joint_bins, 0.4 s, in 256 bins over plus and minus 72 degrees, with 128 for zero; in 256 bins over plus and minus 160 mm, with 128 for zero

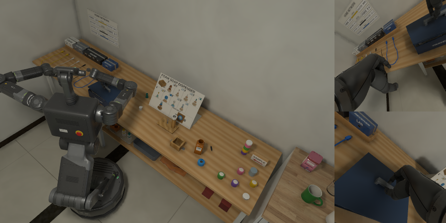R joints 83 11 -83 91 46 -105 103, 518 -15 124, -3 3 -100, 86 -51 -4, 3, tips 17 34 124, 16 59 125, 7 45 63, -10 43 56, -22 41 51. L joints 122 76 -119 123 73 -55 38, 436 293 174, 0 0 -100, -97 25 0, 34, tips 15 -13 125, 15 -81 125, 6 -44 74, -10 -41 66, -21 -39 60. Torso joints 272. Base. Camera -942 -637 1482, 69 4 -72, 14 -99 8

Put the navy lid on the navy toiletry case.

131 126 123 126 131 130 131 0 128 128 128 128 128 128 128 128 128 128 128 128 128 128 128 128 128 128 128 128 128 128 91 128 128 128 128 128 128 128 128 128 128 128 128 128 128 128 128 128 128 128
